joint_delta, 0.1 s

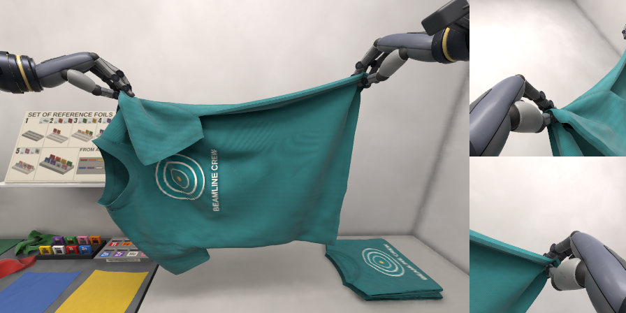R joints 131 57 -76 92 75 -62 31, 567 -286 1583, 73 14 -67, 66 12 74, 0, tips 12 53 118, 23 55 125, 3 60 126, -12 51 122, -28 53 110. L joints 93 47 -25 80 99 -66 -10, 566 252 1562, 56 -60 -57, -39 43 -82, 0, tips 16 -40 125, 22 -52 126, 9 -52 126, -13 -47 122, -27 -49 109. Torso joints 776. Base. Head 0 16. Camera 144 0 1535, 96 0 -28, 0 -100 0

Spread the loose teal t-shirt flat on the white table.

R500500500500500500500500t508524484i496478489m502485493r500501500l500501500 L501500500500500499500500t505454472i496526486m496514492r500500500l500499500 B500500500
